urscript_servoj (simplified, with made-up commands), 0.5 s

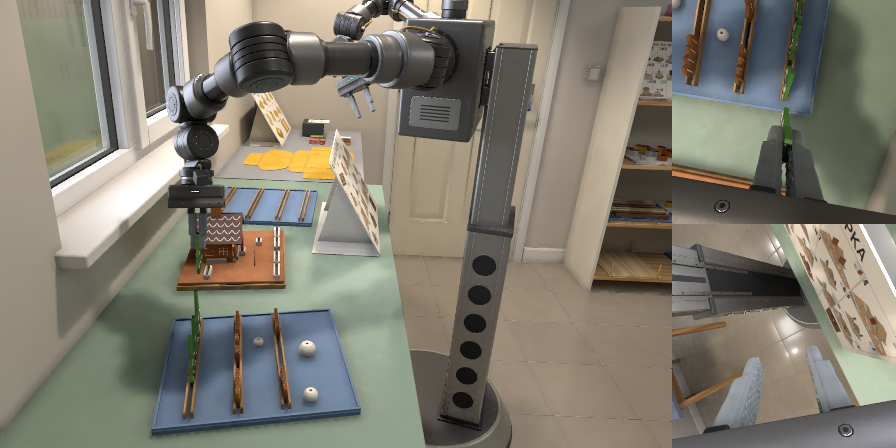R joints 121 37 -125 130 -48 39 -84, 321 -195 341, -48 24 -84, 87 3 -49, 40. L joints 98 57 -125 88 -79 -6 57, 448 576 178, -15 31 -94, 90 44 0, 6. Torso joints 835. Base. Camera -135 1413 636, 29 -88 -38, -94 -33 3
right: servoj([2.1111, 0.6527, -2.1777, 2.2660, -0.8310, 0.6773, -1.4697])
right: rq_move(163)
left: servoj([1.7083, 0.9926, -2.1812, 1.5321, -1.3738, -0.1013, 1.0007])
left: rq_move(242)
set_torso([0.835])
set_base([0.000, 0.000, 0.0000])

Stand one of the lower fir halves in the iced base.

right: servoj([2.1188, 0.6547, -2.1740, 2.2672, -0.8323, 0.6859, -1.4657])
left: servoj([1.5738, 0.7118, -2.1512, 1.4150, -1.3217, -0.0528, 1.1656])
left: rq_move(255)
set_torso([0.831])
set_base([0.000, 0.000, -0.0002])
